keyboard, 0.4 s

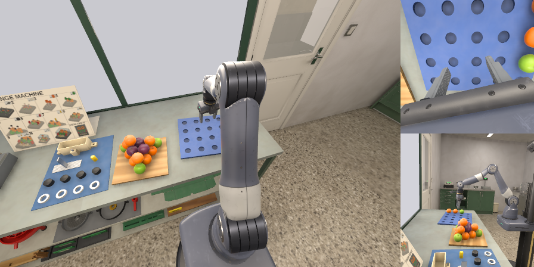R 42 562 609, -4 100 8, 91 1 41, 70. Base. Camera 703, 0 75 66, 100 0 0

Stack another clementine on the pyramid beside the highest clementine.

> d87 f13 w34 e2
